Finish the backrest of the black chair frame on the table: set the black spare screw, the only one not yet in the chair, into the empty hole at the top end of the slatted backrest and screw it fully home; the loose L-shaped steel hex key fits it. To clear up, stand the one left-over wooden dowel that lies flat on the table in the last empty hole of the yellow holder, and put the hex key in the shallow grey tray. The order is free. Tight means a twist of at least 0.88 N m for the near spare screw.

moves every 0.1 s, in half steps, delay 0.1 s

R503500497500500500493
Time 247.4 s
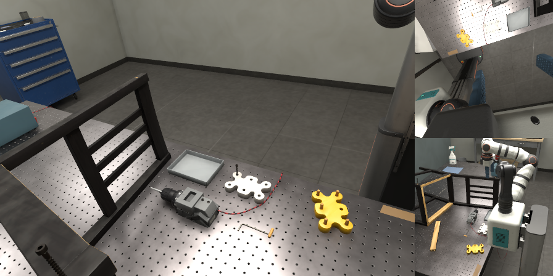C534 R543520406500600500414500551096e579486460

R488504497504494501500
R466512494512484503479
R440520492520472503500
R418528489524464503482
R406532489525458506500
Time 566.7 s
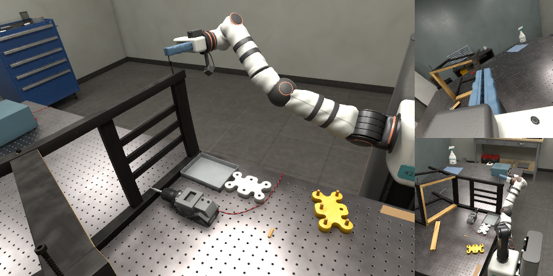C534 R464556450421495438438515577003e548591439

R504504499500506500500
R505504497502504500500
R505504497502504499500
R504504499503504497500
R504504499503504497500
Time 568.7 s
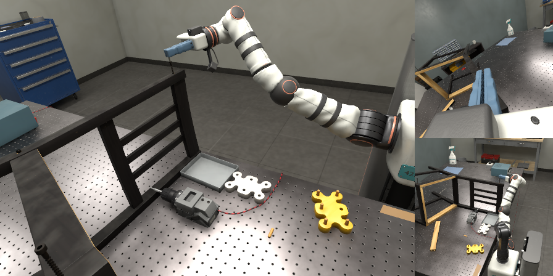C534 R464557449414512451452515587003e548589434

R498508500509542490500
R498506500508552492500
R500506500508558492500
R498506501508568492500
R499508504509580490500
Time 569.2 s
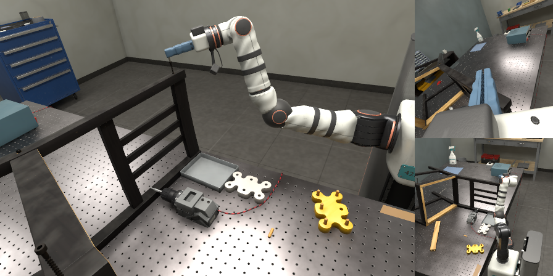C534 R463557450402520498500510599003e542604424

R499508506509586490500
R501508504510584490500
R501508504509570490500
R501508504506558491500
R501508502506554493500
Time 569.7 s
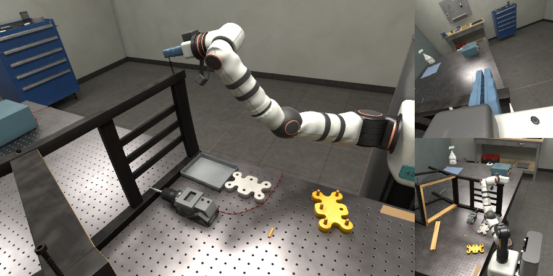C534 R464558451424523561563501578003e544597409

R502506500503538495500
hold
R500506500498492500500
R500506498498476501500
R501506496496466501500
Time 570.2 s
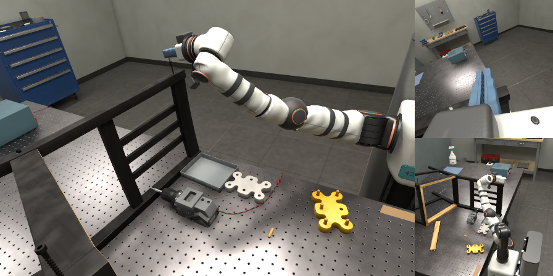C534 R464558451428523565567500574003e545595408

R501506496496466501500
R501504496498472501500
R501504496498478501500
R501504496498484500500
hold
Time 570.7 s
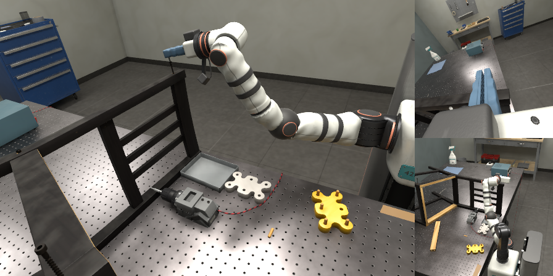C534 R464557451414522546548504588003e543601411

hold
R502496499498498500500
R502490499498490500500
R501492496493456503500
R499494494488422507500
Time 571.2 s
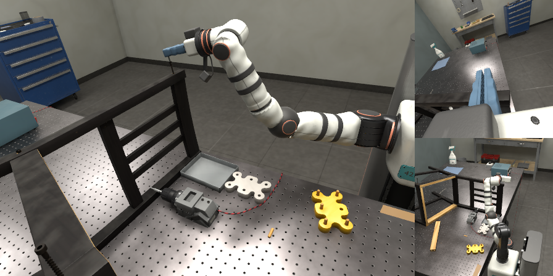C534 R463557450408524531533506594003e543601414

R501494494489410512500
R507494496491410514500
R510494494490426516500
R509494496490450518500
R507496497490464516500
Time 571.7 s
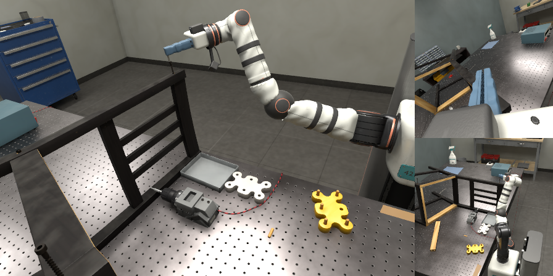C534 R464556449409510461462514591003e544596431

R504498499489468514500
R504500499489470514500
R506500501491472514500
R504502499494482509500
R507502496497496503500
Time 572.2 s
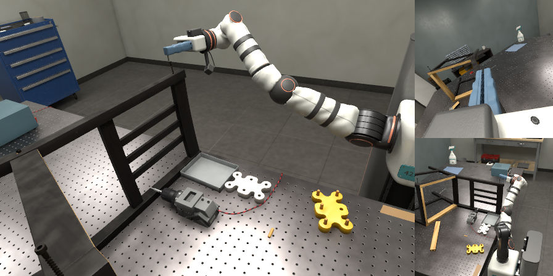C534 R464556450422495438438515577003e550588440

R505504495
R503504495502502500500
hold
hold
R503502497500502500500
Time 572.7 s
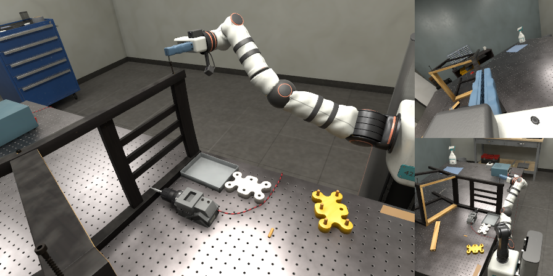C534 R465556450421495439439515578003e548592439

R503502495500504500500
R503502495500504498500
R505502497500504498500
R505502497502506499500
R505502497503504497500
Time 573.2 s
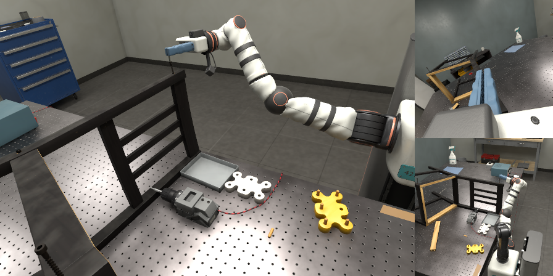C534 R465556450419496442442515580003e546598439

R503504497503504495500
R503504497505504495500
R503500497505502497500
hold
hold
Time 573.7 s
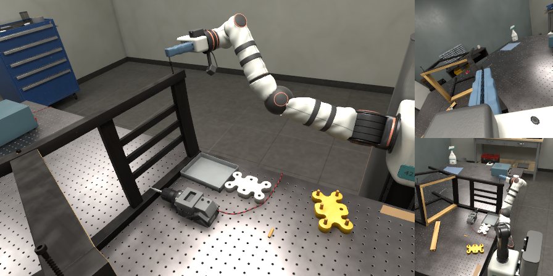C534 R465557450417501444445515582003e546596437

hold
R501504496503502495500
R499506496507502489500
R499506496507502489500
R499506496507506489500
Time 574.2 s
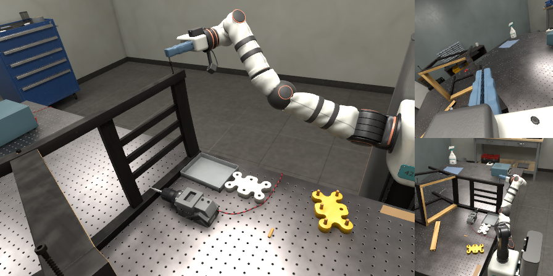C534 R464557449416506445447515583003e547592436

R499506498509518488500
R498508500509530488500
R498508500507542489500
R498506500506550491500
R498506500508558492500
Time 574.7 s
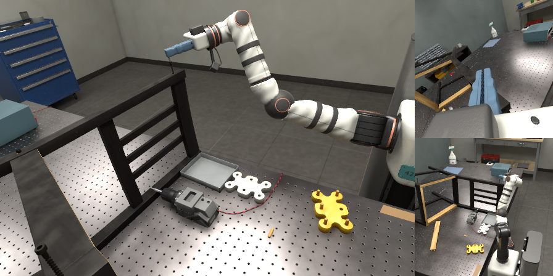C534 R464557450405517474476513596003e543600429

R498508501509570490500
R497508503509580490500
R499508504510586490500
R501508504510584490500
R501508504509570490500
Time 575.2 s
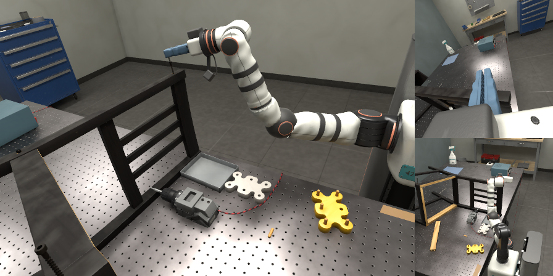C534 R464557451413522543545504589003e542602412

R501508504506558491500
R501508504504554493500
R502506500503538495500
hold
R502506500498492500500
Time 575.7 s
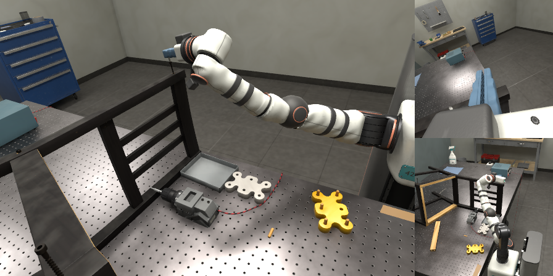C534 R464557451435523572574498567003e547591409

R502506499496476501500
R500506498496468501500
R500506498496466501500
R501504496498472501500
R501504496498476501500
